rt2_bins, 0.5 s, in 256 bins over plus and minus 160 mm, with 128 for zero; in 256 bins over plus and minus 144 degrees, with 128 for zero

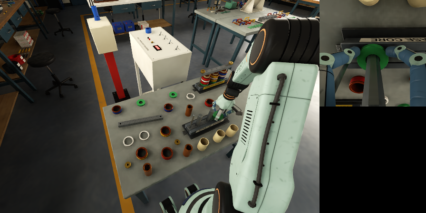R 328 -336 55, 0 0 -100, 51 86 0, 53, tips 0 -34 146, 29 17 146, -31 17 146. Base. Camera 44 178 679, 59 -27 -76, -42 -91 0

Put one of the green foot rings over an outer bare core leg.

0 128 128 142 128 128 128 148 128 114 131 144 137 132 114 137 132 128 128 128
